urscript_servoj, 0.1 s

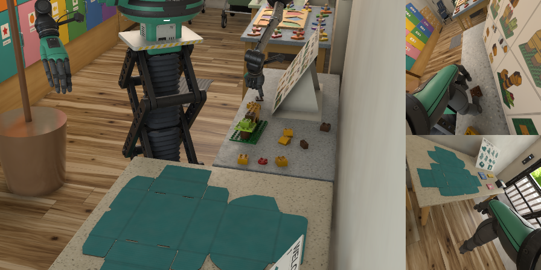R joints 8 141 -50 128 38 5 83, 330 -460 266, 0 0 -100, 100 0 0, 96, tips 15 -12 123, 21 106 124, 4 106 125, -13 107 122, -28 104 102. L joints 5 76 -57 124 53 -94 -147, 134 372 23, 8 15 -98, 92 -40 1, 27, tips 16 -18 106, 16 -76 108, 6 -44 74, -10 -40 66, -21 -39 60. Torso joints 336. Base. Camera 1891 -763 843, -81 40 -44, 44 90 2
servoj([0.1390, 2.4691, -0.8678, 2.2296, 0.6547, 0.0927, 1.4499]) # right
rq_move(0) # right
set_thumb([0.015, -0.012, 0.123]) # right
set_index([0.021, 0.106, 0.124]) # right
set_middle([0.004, 0.106, 0.125]) # right
set_ring([-0.013, 0.107, 0.122]) # right
set_little([-0.028, 0.104, 0.102]) # right
servoj([0.0816, 1.3218, -0.9897, 2.1567, 0.9256, -1.6473, -2.5634]) # left
rq_move(184) # left
set_thumb([0.016, -0.018, 0.106]) # left
set_index([0.016, -0.076, 0.108]) # left
set_middle([0.006, -0.044, 0.074]) # left
set_ring([-0.010, -0.040, 0.066]) # left
set_little([-0.021, -0.039, 0.060]) # left
set_torso([0.336])
set_base([0.000, 0.000, 0.0000])

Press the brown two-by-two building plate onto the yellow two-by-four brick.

servoj([0.0808, 1.2637, -1.0066, 2.1042, 0.8877, -1.6468, -2.5659]) # left
set_thumb([0.016, -0.017, 0.106]) # left
set_middle([0.006, -0.044, 0.075]) # left
set_little([-0.022, -0.039, 0.059]) # left
set_base([0.000, 0.000, -0.0001])
